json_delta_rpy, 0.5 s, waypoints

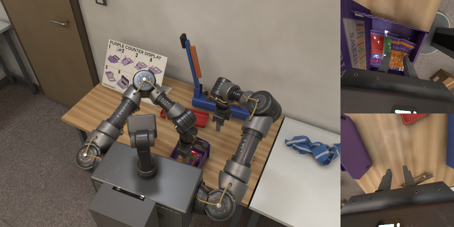R 560 -138 131, 0 0 -100, 99 -16 0, 31. L 380 -27 40, -1 0 -100, -98 18 1, 34. Base. Camera -423 -307 1244, 63 28 -72, 38 -92 -3

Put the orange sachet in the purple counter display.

{"right": {"position": {"x": -0.5, "y": 0.1, "z": 0.3}}, "left": {"position": {"x": 9.0, "y": 73.6, "z": 71.8}, "rotation": {"roll": 0.0, "pitch": -0.1, "yaw": 0.0}, "grip": 0.27}, "base": {"forward": 0.2, "left": 0.0, "turn_left": 0.0}}
